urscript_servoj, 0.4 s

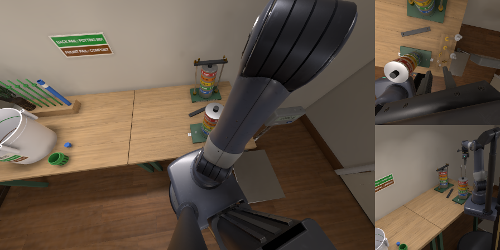R joints 50 18 81 0 81 -62, 326 -315 1155, 0 0 -100, 21 -98 0, 29. Torso joints 547. Base. Head -23 61. Camera 1 127 1555, 45 -19 -87, -38 -92 0
servoj([0.8731, 0.3151, 1.4056, 0.0041, 1.4210, -1.0884])
rq_move(189)
set_torso([0.547])
set_base([0.000, 0.000, 0.0000])
set_head([-0.3940, 1.0591])

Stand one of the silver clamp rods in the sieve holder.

servoj([0.9233, 0.4735, 1.2722, 0.0045, 1.3916, -1.2429])
